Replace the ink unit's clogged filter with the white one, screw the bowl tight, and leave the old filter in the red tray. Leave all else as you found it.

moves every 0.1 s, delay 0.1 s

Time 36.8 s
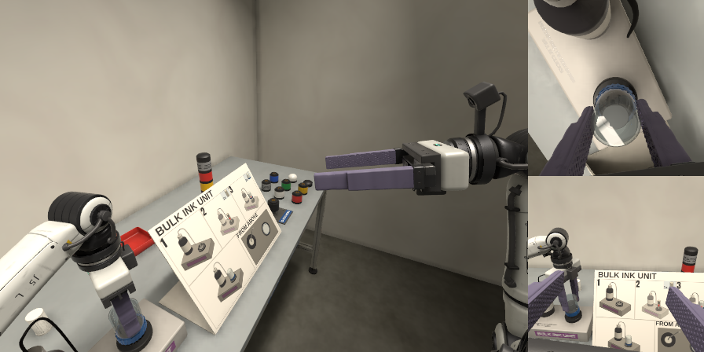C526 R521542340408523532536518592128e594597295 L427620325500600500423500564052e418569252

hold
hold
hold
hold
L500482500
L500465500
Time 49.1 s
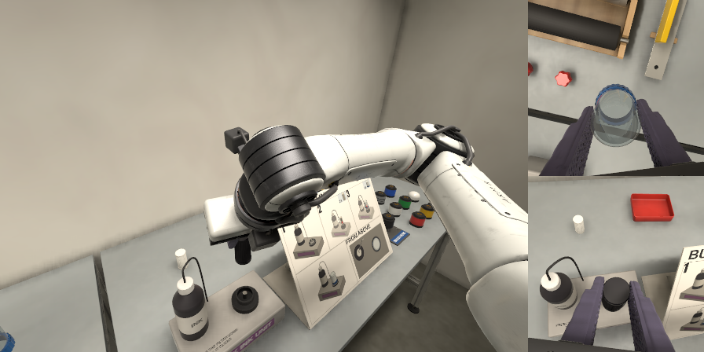C526 R486576336478580556593500536030e563534338 L386600303500600500413500550052e391557232

B500500508
B501500507
B501500505
B500500504
hold
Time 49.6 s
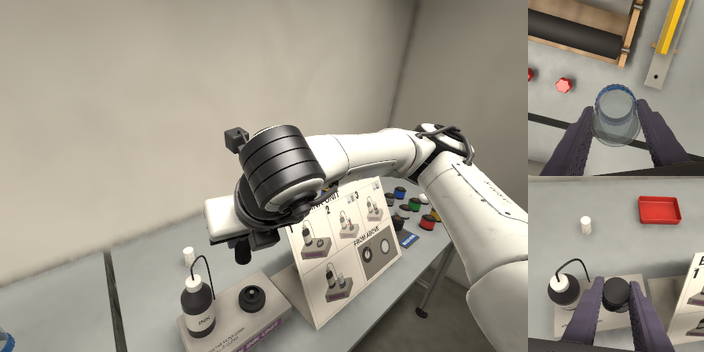C526 R486576336478580556593500536030e563534338 L386600303500600500413500550052e391557232

hold
hold
hold
hold
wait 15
B500500502
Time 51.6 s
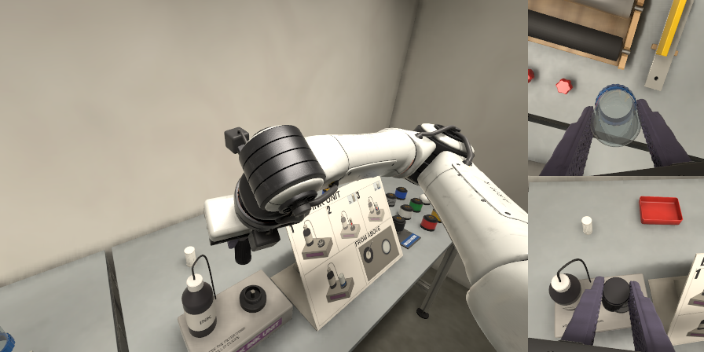C526 R486576336478580556593500536030e564534338 L386600303500600500413500550052e391557232

B499500511
B499500527
L499500499 B498500543
R498500499 B498500555
L499500498 B497500563
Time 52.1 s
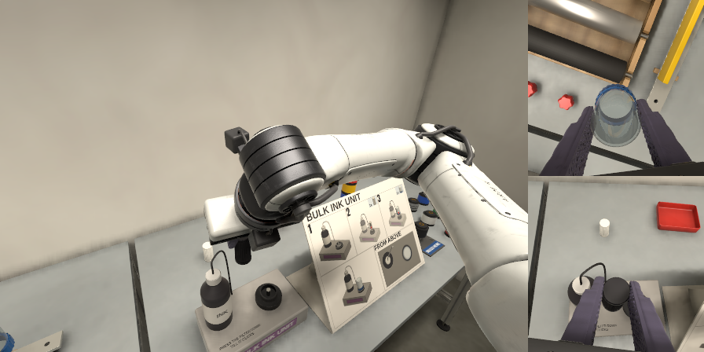C526 R486576336478580556593500536030e563534338 L386600303500600500413500550052e391557232

B497500567
B497500565
B497500558
B498500547
B498500534
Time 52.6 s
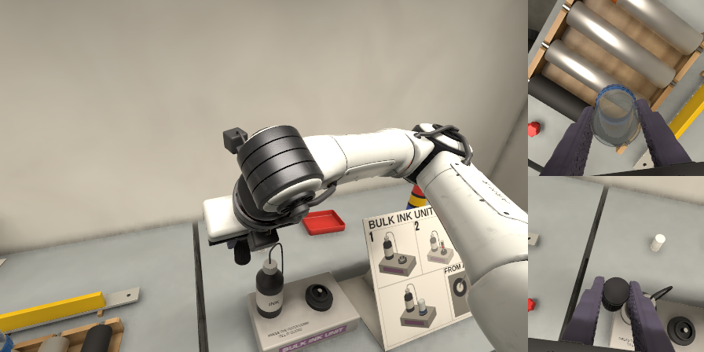C526 R486576336479580556593500536030e563534338 L386600303500600501413500550052e391557232

L501500501 B499500517
R501500501
R502500501 L501499502
hold
hold
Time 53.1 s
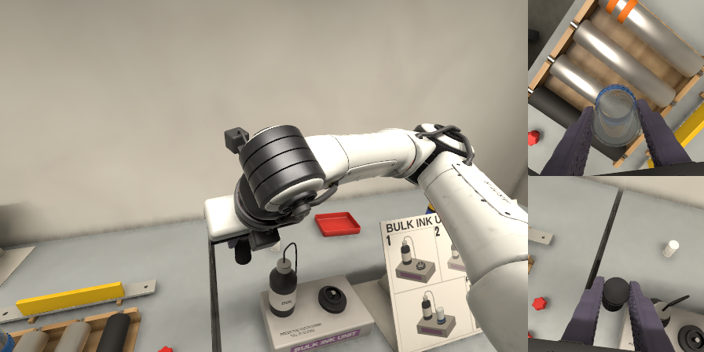C526 R486576336478580556593500536030e564534337 L386599303500600500413500550052e391557232

R502501502500501500500
R513508517500506500500
R526516533500512500500
R532520540500515500500
R532520540500515500500
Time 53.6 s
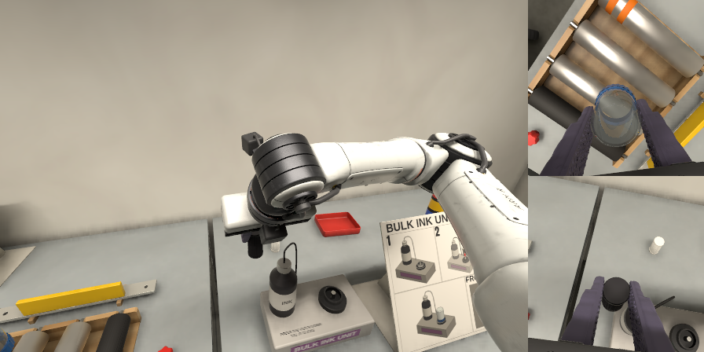C526 R496582348487580558598500522030e573539335 L386599303500600500413500550052e391557232

R531519539501515500500
R531520538501515500500
R531519539501515500500
R531519539500515500500e515504491
R531519538500515500500e511502494
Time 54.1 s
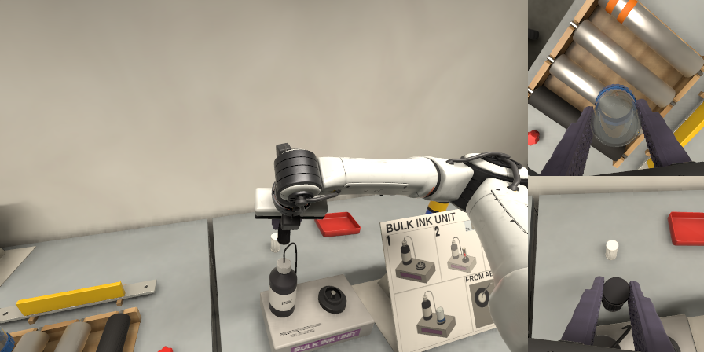C526 R513593369504580560600500493030e585544330 L386599303500600500413500550052e391557232

R531519538501515500500
R531520538501515500500
R531519538501514500500
R531519538500514500500
R531519537500515500500
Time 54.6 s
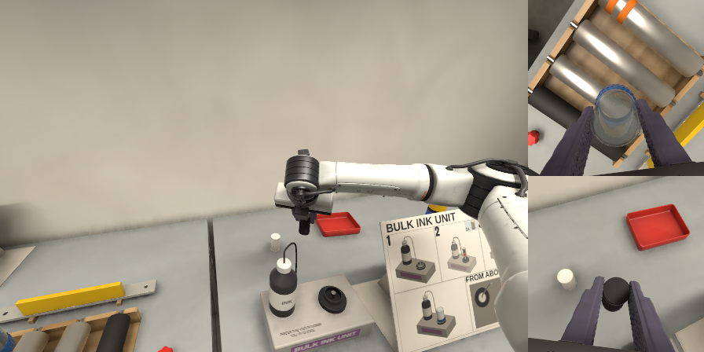C526 R530604391521580556594499465030e587546329 L386599303500600500413500550052e391557232

R530519537501515500500
R530519538501514500500
R529519537501514500500e487502507
R529519537501515501500
R528518537501515501500
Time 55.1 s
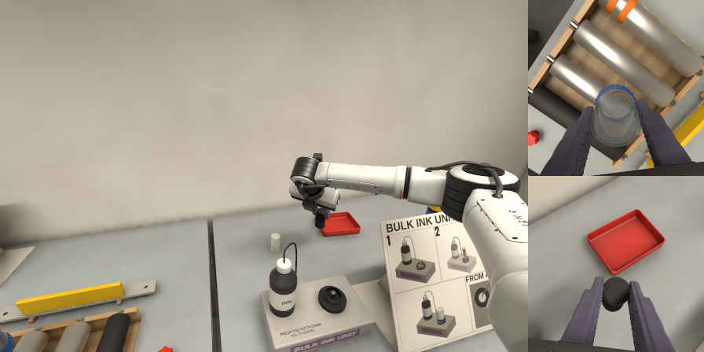C526 R548615412537580548580500439030e581549332 L386599303500600500413500550052e391557232

R528520536500514500500
R526518535501513500500
R523516532501512500500
R516511523501508500500
R505505510501503500500
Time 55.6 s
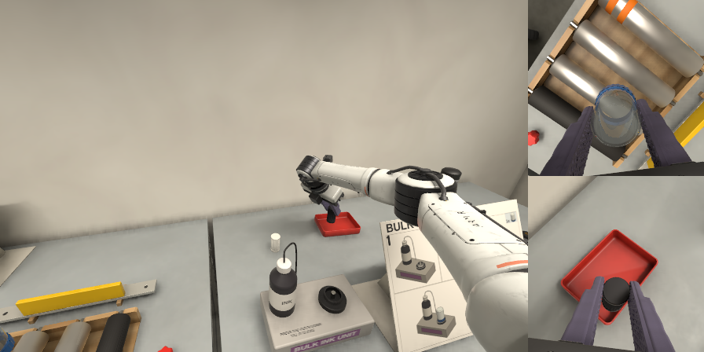C526 R562624429547580537563499422030e564554338 L386599303500600500413500550052e391557232

R499500502
hold
R499500500
R498510501
R499528501
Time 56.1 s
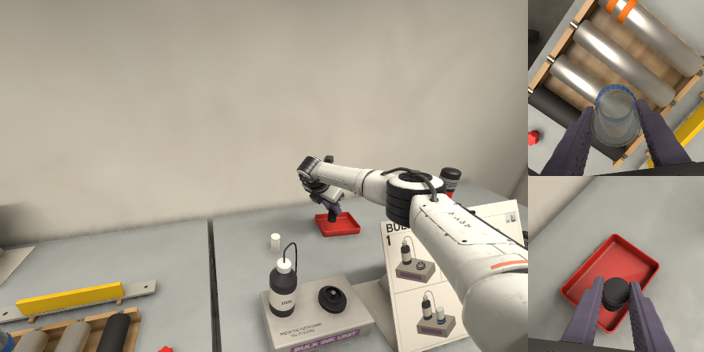C526 R562626429547580538563500422030e562555338 L386599303500600500413500550052e391557232

R500535501
R499526501
R499513501500500500524
R500505500
hold
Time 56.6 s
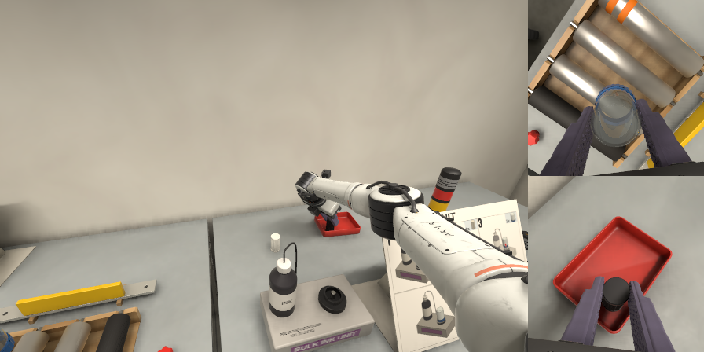C526 R562637430547580538563500422030e556561338 L386599303500600500413500550052e391557232

hold
hold
hold
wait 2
R498485499
R495472497500499500510
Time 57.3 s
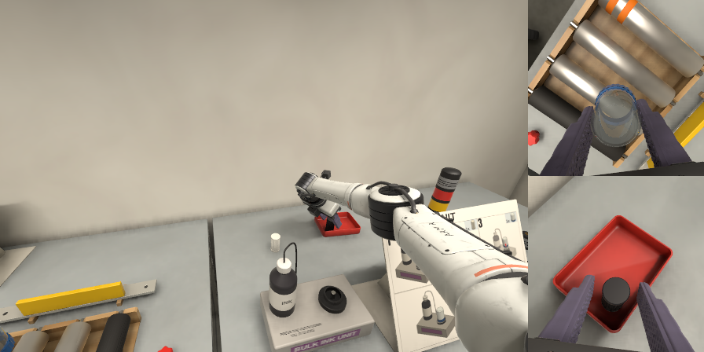C526 R562635429547580538563499422054e558560338 L386599303500600500413500550052e391557232

R484472493499494501500
R473481488498489502500
R464491484498485501500
R460498482497483501500
R458502480496482502500 L500500500
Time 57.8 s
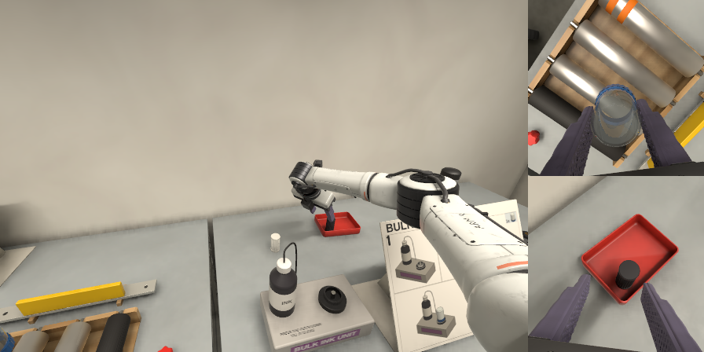C526 R546626423537582545578499438064e569554336 L386599303500600500413500550052e391557232

R457502480496481502500
R458502480497481501500e505494499
R457502481497482502500e501496500
R457501481497482502500e500498500
R457502479496482502500
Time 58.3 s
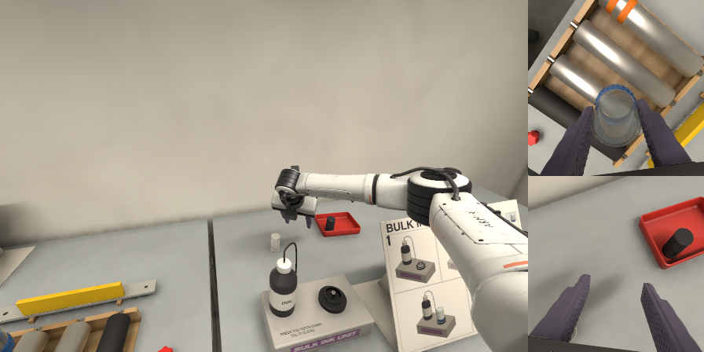C526 R522627412517585550595499470064e571553336 L386600303500600500413500550052e391557232

R457501479496482502500
R460501481497483502500
R476501488498489501500
R492501496
R499500500
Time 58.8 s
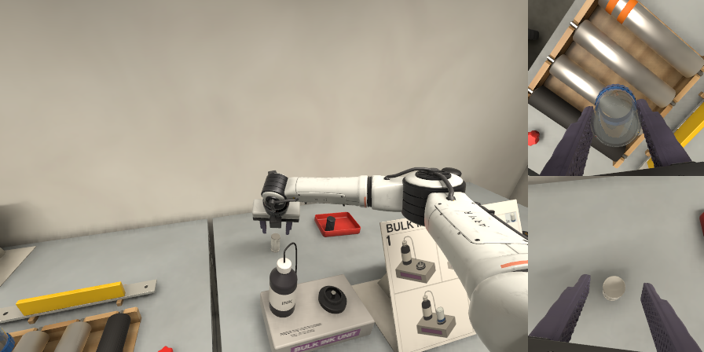C526 R507627404504587548600500493064e569553336 L386600303500600500413500550052e391557232

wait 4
R501500501
hold
hold
hold
R501515505500500500496
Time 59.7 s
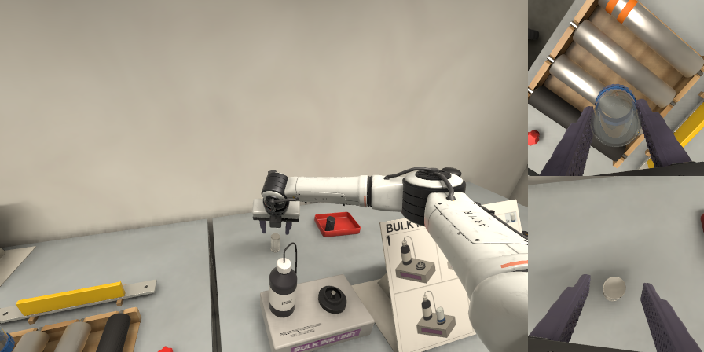C526 R507627404504588548600500493064e569553336 L386600303500600500413500550052e391557232

R501530509
R500536511
R500532510501500500506
R500519506
R500506502
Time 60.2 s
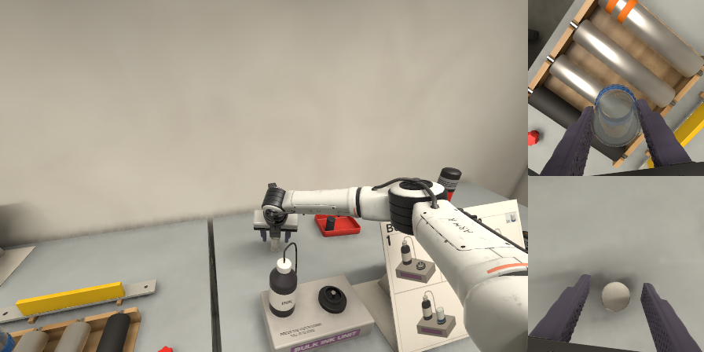C526 R507642409504587548600499492061e564559337 L386600303500600500413500550052e391557232

hold
R500500499500500500460
R500500500500500500460
R500500500500500500460
hold
hold
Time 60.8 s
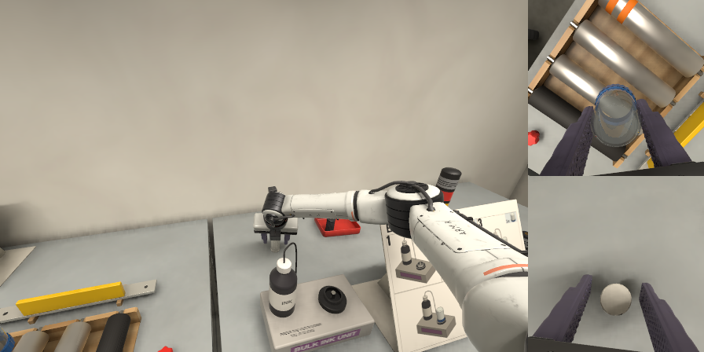C526 R507643409504587549600500492043e564560337 L386600303500600500413500550052e391557232

R500500500500500500460
R500500500500500500490
R500500500500500500490
R500498500500500500490
R500487500
R500476500
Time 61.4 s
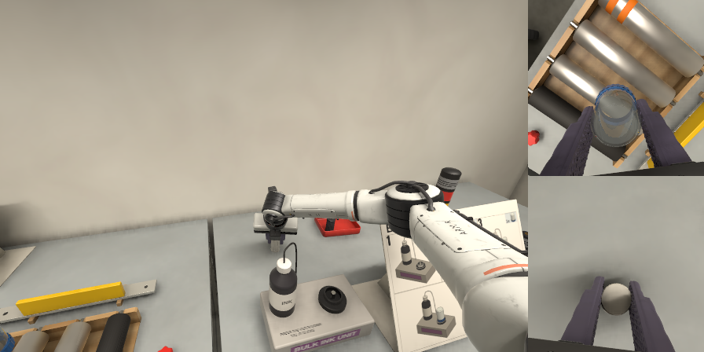C526 R507641409504587549600500493030e565559337 L386600303500600500413500550052e391557232

R500472500499500500500
R500474500
R500484500
R500495500
hold
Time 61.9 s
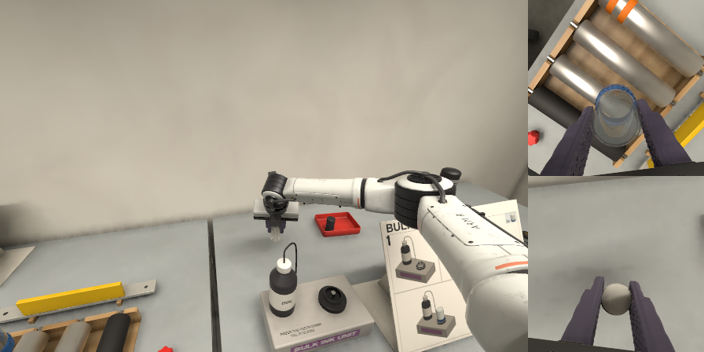C526 R507630409504588548600500493030e567555337 L386600303500600500413500550052e391557232

hold
R493489483500496500500
R486477467500492500500e515489497
R484472461500490500500e515486497
R484473461499490500500
R483473461499491500500
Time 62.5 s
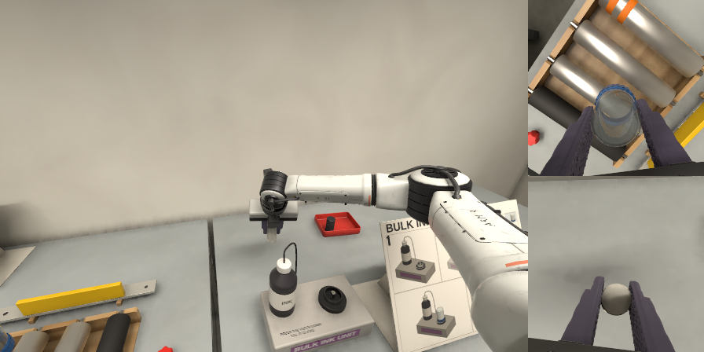C526 R501620395498587549600500505030e573550336 L386599303500600500413500550052e391557232

R483473461500491500500
R483473461500490500500
R483473461499490500500
R483473460499491500500
R483473460499491500500
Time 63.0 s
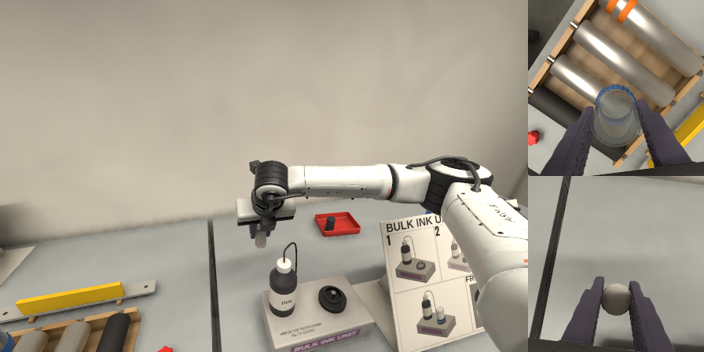C526 R492605374489587548597500523030e575546335 L386599303500600500413500550052e391557232

R483473461499490499500e492488503 Le500500500
R483473461499490499500
R483473460500490500500
R483474460500490500500
R483473461499490500500
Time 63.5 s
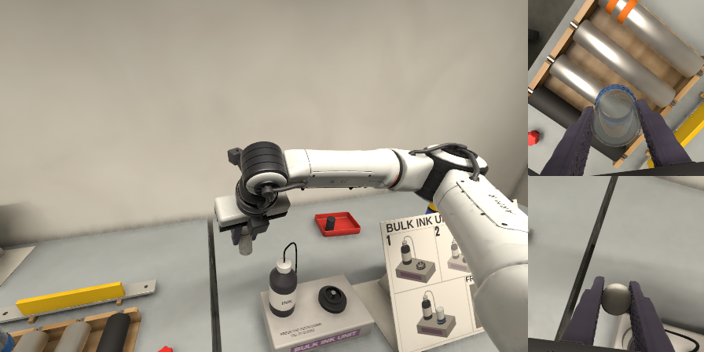C526 R483590352480587545591500541030e569540337 L386599303500600500413500550052e391557232

R483473461499490500500
R483473460499491500500
R485475463500492500500e477481502
R491485478500494500500
hold
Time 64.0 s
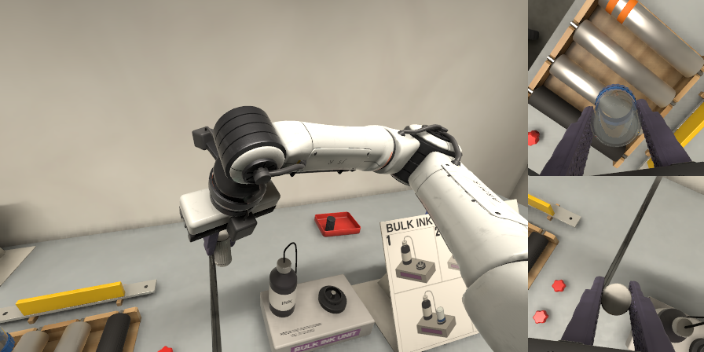C526 R475576332473587541583499555030e558532338 L386599303500600500413500550052e391557232

R499500500
hold
R500500500 B500500499
B500500494
B500500485
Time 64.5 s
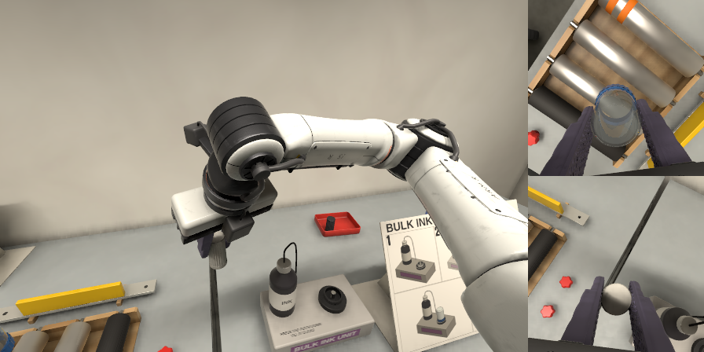C526 R474576331473587540583500556030e559532338 L386599303500600500413500550052e391557233

B500500474
L501500501 B499500463
R501500500 B499500453
L501499501 B499500445
B500500438
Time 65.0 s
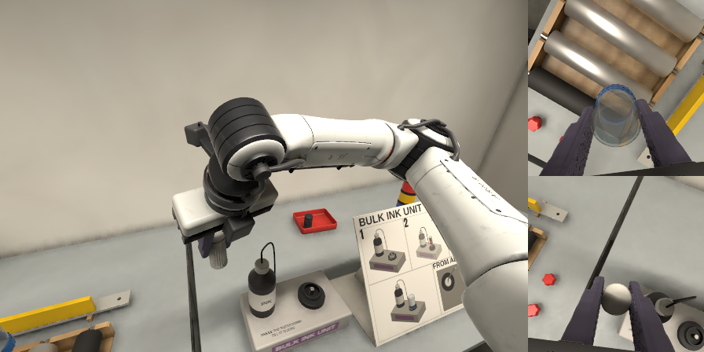C526 R474576331472587540583500556030e561532337 L386600304500600500413500550052e392557235

B499500432
R501500501 B499500428
R501500500500501500500 L501499500 B499500425
B499500423
R500500500 B499500422
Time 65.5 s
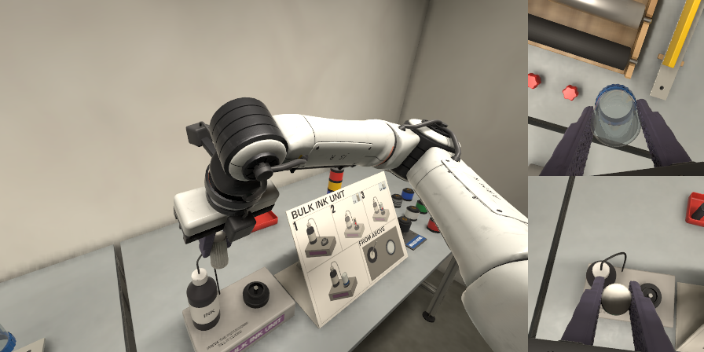C526 R475576331473587540583500556030e562532337 L386599304500600500413500550052e392556236

B499500424
B499500428
B499500433
B499500438
R499500500500500499500 B500500446
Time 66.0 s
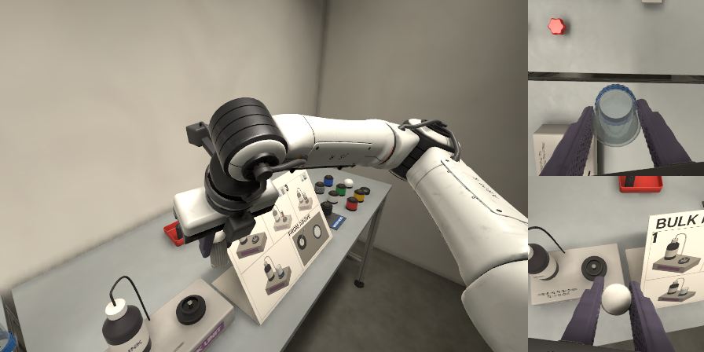C526 R475576331473587540583500556030e561532337 L386599304500600500413500550052e392556235

B500500455
B500500464
L499500499 B499500474
R500499499 B499500484
R499499499 L499500498
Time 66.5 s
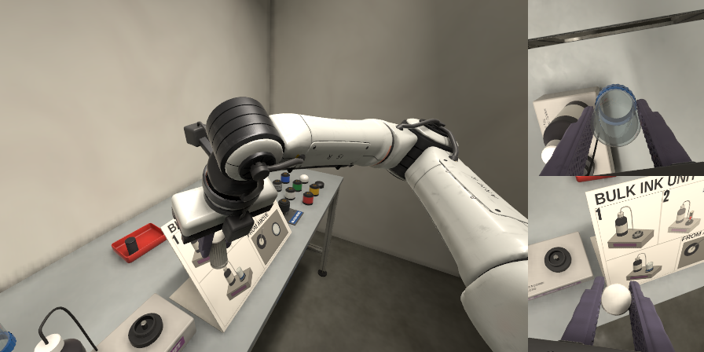C526 R474576331473587540583500556030e558532338 L386599303500600500413500550052e391556233

hold
hold
hold
hold
R481515499500496500500
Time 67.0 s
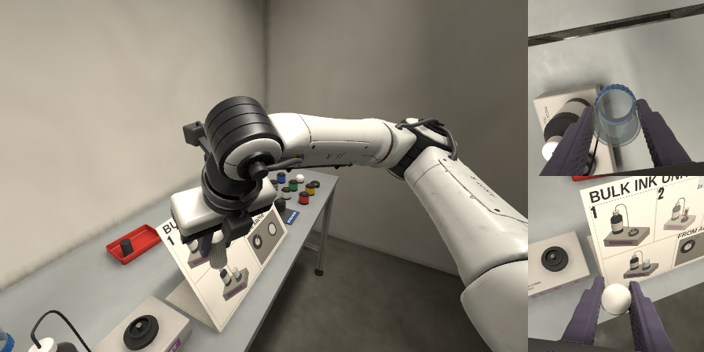C526 R474576331473587540583500556030e557532338 L386599303500600500413500550052e391557232

R463530498500492500500
R456536498500491500500
R456536498500491501500
R457536498500491501500
R457536498500490501500
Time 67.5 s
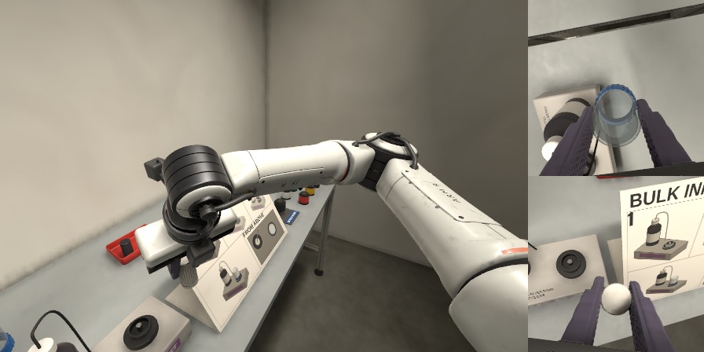C526 R454592330469588536575499567030e541541340 L386599303500600500413500550052e391557232

R457536498500490501500
R457535497500491501500e472517495
R456535497500491501500e470514493
R460533498501491501500
R475520499501494501500
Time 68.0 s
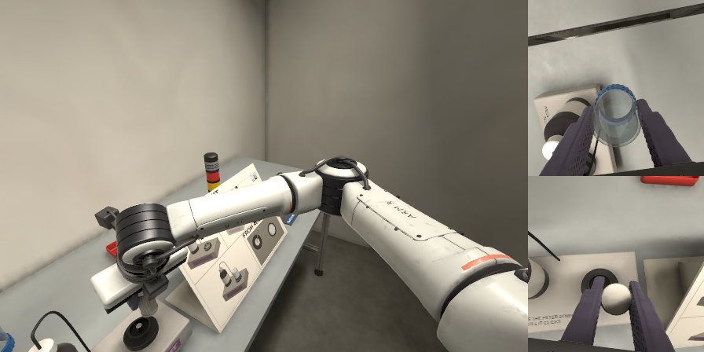C526 R431612329463588530562499579030e524550336 L386599303500600500413500550052e391557232

R492506499
hold
hold
hold
hold
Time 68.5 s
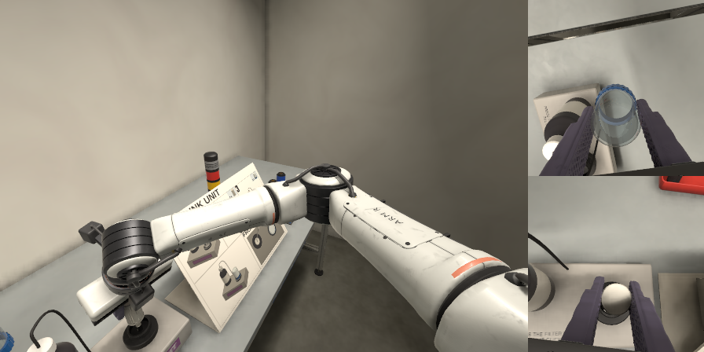C526 R427615329461587529559499581030e523551336 L386599303500600500413500550052e391556232

R499500500
hold
hold
hold
R500508500
R500516500
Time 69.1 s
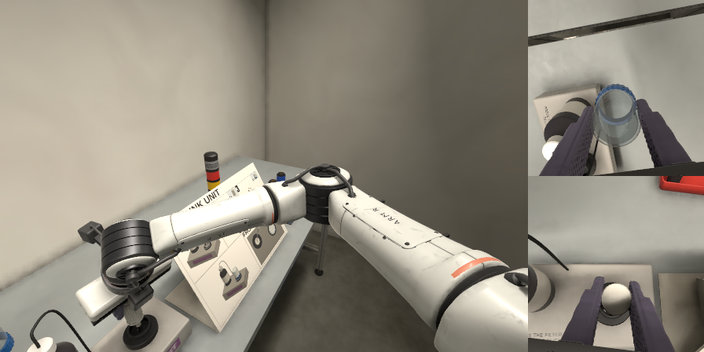C526 R426616329461587529559499581030e523551336 L386599303500600500413500550052e391556232

R500518499
R500517499
R501518500
R500519500
R500511500
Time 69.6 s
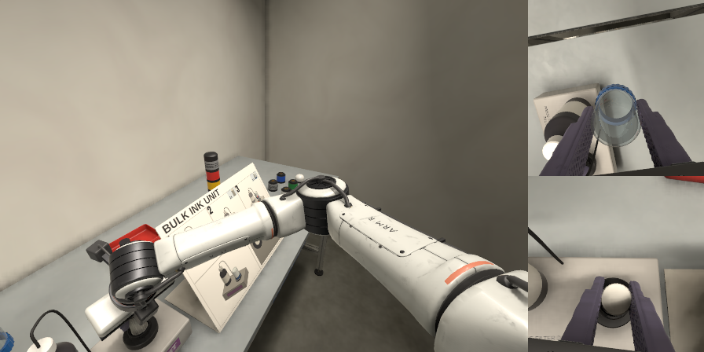C526 R426625329461587529559499581030e523556335 L386599303500600500413500550052e391557232

R500508499499500500500
hold
hold
R500505499
R500501499
R500500499
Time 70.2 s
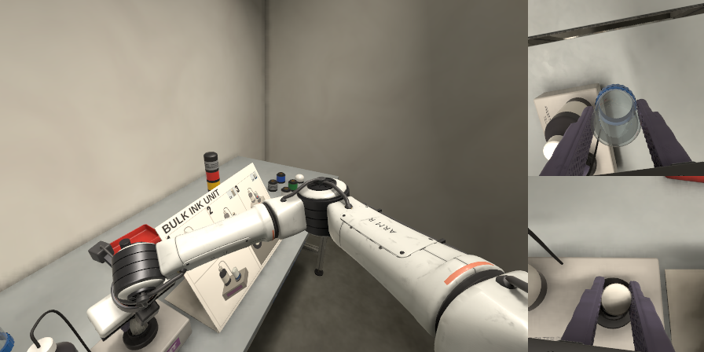C526 R426625329460587529559500581030e523556335 L386599303500600500413500550052e391557232

R500499499
hold
hold
R500499499499500500530
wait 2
R500499500500500499500
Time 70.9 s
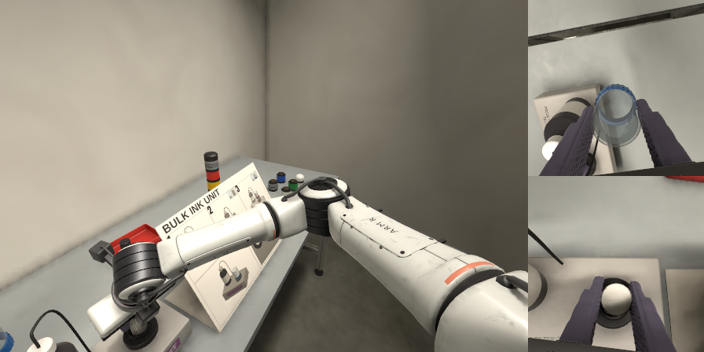C526 R426624329460587529559500581053e523556335 L386599303500600500413500550052e391556232

hold
hold
R503489499 L504500511500501500500e505492508
R506469496 L511500530500502500500e517481525
R510460491500500500510 L516499542500503500500
